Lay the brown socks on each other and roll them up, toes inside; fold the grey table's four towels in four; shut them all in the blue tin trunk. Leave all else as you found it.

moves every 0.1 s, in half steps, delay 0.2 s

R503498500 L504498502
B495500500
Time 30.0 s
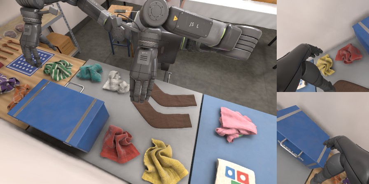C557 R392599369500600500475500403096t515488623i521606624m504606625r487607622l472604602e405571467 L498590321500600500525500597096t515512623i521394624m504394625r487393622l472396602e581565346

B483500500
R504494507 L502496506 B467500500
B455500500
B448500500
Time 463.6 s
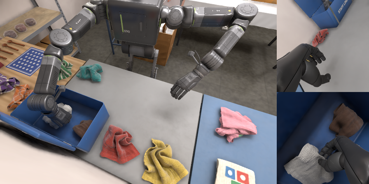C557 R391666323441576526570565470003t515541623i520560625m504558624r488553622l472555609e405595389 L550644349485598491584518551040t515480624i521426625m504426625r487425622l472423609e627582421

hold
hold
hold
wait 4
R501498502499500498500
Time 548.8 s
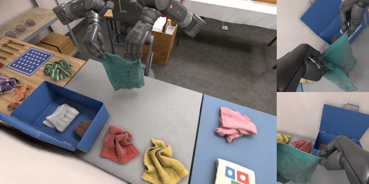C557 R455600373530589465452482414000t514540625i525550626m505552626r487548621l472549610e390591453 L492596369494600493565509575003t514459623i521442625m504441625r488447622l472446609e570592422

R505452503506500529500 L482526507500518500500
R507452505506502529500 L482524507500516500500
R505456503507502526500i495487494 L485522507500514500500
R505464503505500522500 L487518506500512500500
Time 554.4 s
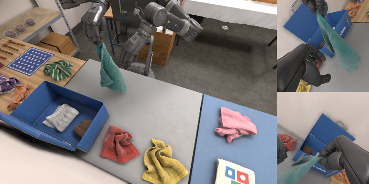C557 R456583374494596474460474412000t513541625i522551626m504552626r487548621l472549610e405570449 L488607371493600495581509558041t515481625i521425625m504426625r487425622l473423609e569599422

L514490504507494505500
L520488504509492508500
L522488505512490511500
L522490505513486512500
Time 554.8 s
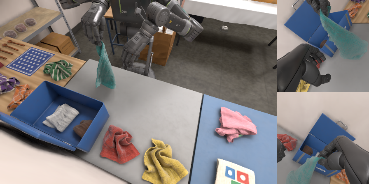C557 R456583374494596474460474412000t513541625i522551626m504552626r487548621l472549610e405570449 L490606371491600497579509560041t515481625i521425625m504426625r487425622l473423609e570599422

R498498504500502500500 L521494506513484512500
R497498503500504500500 L517498507512484514500
R498498501500506500500 L511504506513482515500
R500498503499506498500 L505510509513480518500
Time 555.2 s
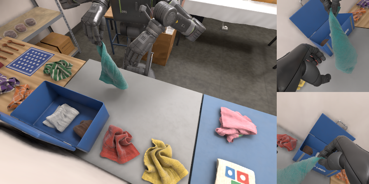C557 R456583374494596474460474412000t513541625i522551626m504552626r487548621l472549610e405570449 L494605372482598505573510568041t515481625i521425625m504426625r487425622l473423609e574600424

R500498503499508498500 L503514510514478519500e528518518
R498498504500508497500 L502516509513478521500
R500498503502508499500 L502518509513478521500
R500498503499508498500 L501520510513476521500
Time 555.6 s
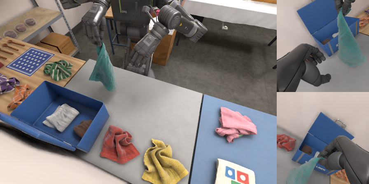C557 R456583374494596474456474414000t513541625i522551626m504552626r487548621l472549610e407570449 L495607373469595510561511578041t515481625i521425625m504426625r487425622l473423609e579604427

R498498501499510498500 L501518510513476521500
R497498503499510498500 L499518508513478521500
R498498504500508500500 L501518510513478521500
R500498503500508500500 L501520510514476519500
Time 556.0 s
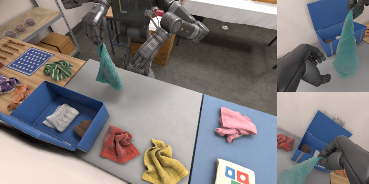C557 R456584374493597475451475417000t513541625i521551626m504552626r487548621l472549610e409570448 L495611374454588512546512588041t515481625i521425625m504426625r487425622l473423609e584608432

R500498503500508497500 L499518511514476519500
R500498503500508497500 L498514510512482516500
L500506506505492509500
hold
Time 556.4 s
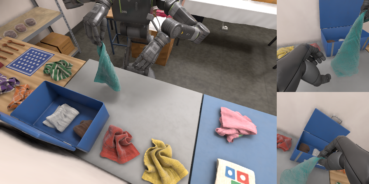C557 R456584374492597475445475420000t513541625i521551626m504552626r487548621l472549610e411569448 L495615376440579512529508595041t515481625i521425625m504426625r487425622l473423609e589613436

R497498503
hold
hold
hold
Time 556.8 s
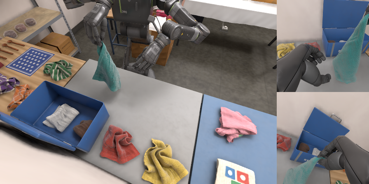C557 R456584374492597476444476421000t513541625i521551626m504552626r487548621l472549610e411569447 L495616376436576511525507597041t515481625i521425625m504426625r487425622l473423609e590614438

L497498503
R495498504 L495498504
hold
hold
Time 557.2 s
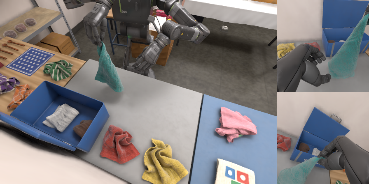C557 R456584374492597476444476421000t513541625i521551626m504552626r487548621l472549610e411569447 L495616376436576511525507596041t515481625i521425625m504426625r487425622l473423609e590614438

hold
R500498503 L498498504501498502500
R500498503500502500500e504490502 L500506506505490509500
R500498503500506500500e510482502 L499514508509482516500
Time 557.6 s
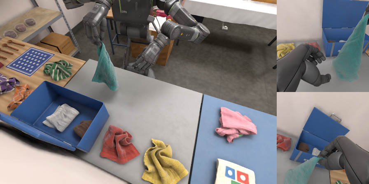C557 R456584374492597476444476421000t513541625i521551626m504552626r487548621l472549610e411569447 L495616376436576511525507596041t515481625i521425625m504426625r487425622l473423609e590614437

R500496503499510498500e508484503 L499516511511478519500
R500498503499510498500 L499516514509476519500
R500498503499510498500e511490501 L495512515504474517500
R500502503500512497500 L490516519503472516500
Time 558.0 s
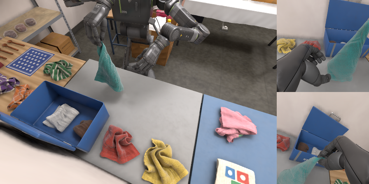C557 R456584374492597476441476423000t513541625i521551626m504552626r487548621l472549610e412567448 L494618377429569508515504599041t515481625i521425625m504426625r487425622l473423609e592617440

R498496501499514498500 L486508520499470514500
R500496503499514498500e517488501 L484506522496470514500
R498498504499512498500 L483504523495470512500
R498498504499512498500e515482503 L483506523495470512500
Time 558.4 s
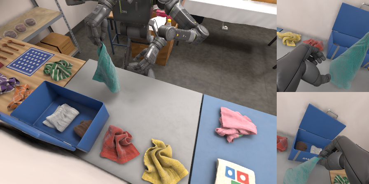C557 R456584373491597476434476428000t513541625i521551626m504552626r487548621l472549610e415566448 L493621380421561495495502600041t515481625i521425625m504426625r487425622l473423609e593622444

R500498503500514497500 L483504523493468514500
R500498503500514497500e523482502 L483504523493470514500
R500500503499514498500 L483504523495470512500
R498498501499514498500e517488504 L481506521495470512500
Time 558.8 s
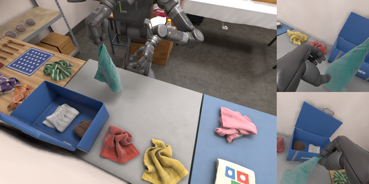C557 R456584374490597477428477435000t513541625i521551626m504552626r487548621l472549610e418562448 L490622383419553475474505596041t515481625i521425625m504426625r487425622l473423609e589631446

R498496501499514498500 L481506521495468512500
R497496503499514498500e521486503 L481504521495468512500e441548506
R500498503499514498500 L481504521494470511500e439544505
R500498503500514497500e520488501 L481506521492470512500e436544508
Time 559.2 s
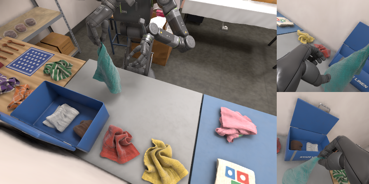C557 R456584373489597477421477442000t513541625i521551626m504552626r487548621l472549610e421560449 L486623386422544456453505588041t515481625i521425625m504426625r487425622l473423609e578642447

R500500503500512497500 L480506523493468514500e431542509
R500498503499512498500 L481504521495470512500e430536510
R498498504499512498500 L483502520496472511500e435530511
R500498503499510498500 L486504517495476510500
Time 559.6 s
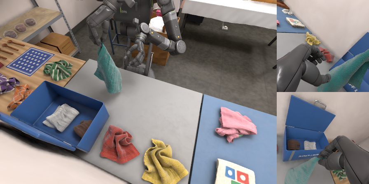C557 R457585373488597478416479450000t513541625i521551626m504552626r487548621l472549610e425558449 L483624390430535438435503576041t515481625i521425625m504426625r487425622l473423609e566651449

R500498503499508498500 L488500513495482507500
L492502509498490504500
R498498501500502500500
L497498503500498500500
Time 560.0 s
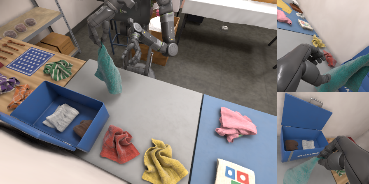C557 R457585374488597478412479457000t513541625i521551626m504552626r487548621l472549610e428558449 L481625392440528425422500563041t515481625i521425625m504426625r487425622l473423609e553656451

hold
hold
L500498503
hold
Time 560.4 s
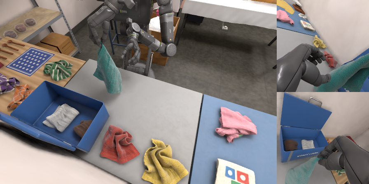C557 R457585373487597479412479457000t513541625i521551626m504552626r487548621l472549610e429558449 L480625393441528424421500562041t515481625i521425625m504426625r487425622l473423609e552656451

hold
hold
hold
hold
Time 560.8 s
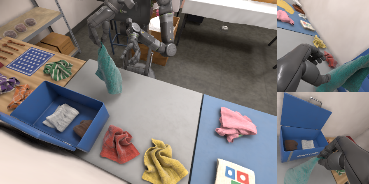C557 R457585373487597479412479457000t513541625i521551626m504552626r487548621l472549610e429558449 L481625393441528425421500562041t515481625i521425625m504426625r487425622l473423609e553656451

hold
hold
hold
hold
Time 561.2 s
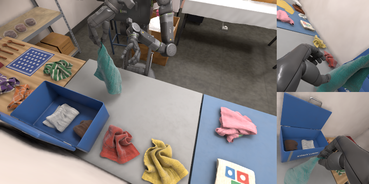C557 R457585373487597479412479457000t513541625i521551626m504552626r487548621l472549610e429558449 L481625393441528425421500562041t515481625i521425625m504426625r487425622l473423609e553656451

hold
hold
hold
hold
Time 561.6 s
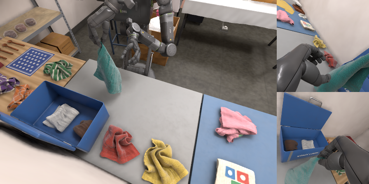C557 R457585373487597479412479457000t513541625i521551626m504552626r487548621l472549610e429558449 L481625393441528425421500562041t515481625i521425625m504426625r487425622l473423609e553656451

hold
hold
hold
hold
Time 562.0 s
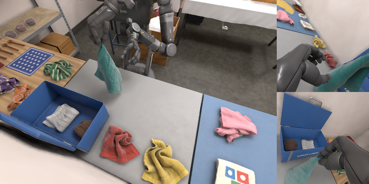C557 R457585373487597479412479457000t513541625i521551626m504552626r487548621l472549610e429558449 L481625393441528425421500562041t515481625i521425625m504426625r487425622l473423609e553656451

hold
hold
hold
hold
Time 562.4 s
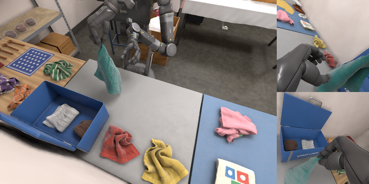C557 R457585373487597479412479457000t513541625i521551626m504552626r487548621l472549610e429558449 L481625393441528425421500562041t515481625i521425625m504426625r487425622l473423609e553656451

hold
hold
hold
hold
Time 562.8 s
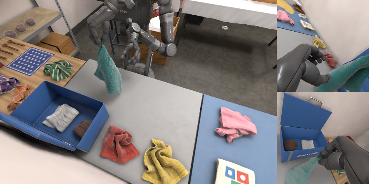C557 R457585373487597479412479457000t513541625i521551626m504552626r487548621l472549610e429558449 L481625393441528425421500562041t515481625i521425625m504426625r487425622l473423609e553656451

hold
R498498504500498500500 L501498502500502500500
R497498505500494500500 L503498500500504500500
R498498507500490500500 L506498500500506500500
R497498508500486500500 L507496502500508500500
R497500508500480500500 L511496501502512499500
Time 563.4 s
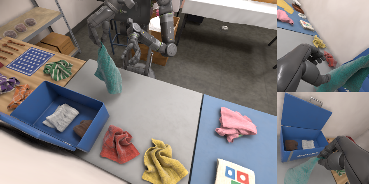C557 R457585374488597478413479455000t513541625i521551626m504552626r487548621l472549610e427558449 L481625392439528426423500563041t515481625i521425625m504426625r487425622l473423609e555656451

R497500508500474500500 L516496500500514497500
R497500508500470500500 L519496497500516497500
R496500511500466500500 L521496497502520499500
R495500512501464502500 L523496499503522497500e571472502
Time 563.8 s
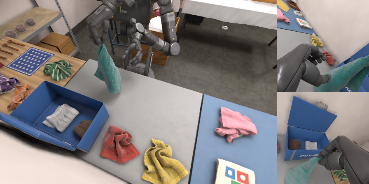C557 R456585375491597477421479442000t513541625i521551626m504552626r487548621l472549610e418559450 L484625392433529431428500570041t515481625i521425625m504426625r487425622l473423609e563654452

R495500512501462502500 L524496498502522496500e574466503
R496500511501460502500 L524494498500522497500e573462505
R496500511502460499500e446504517 L523496496502522499500
R495500512502460499500 L521496497503522497500
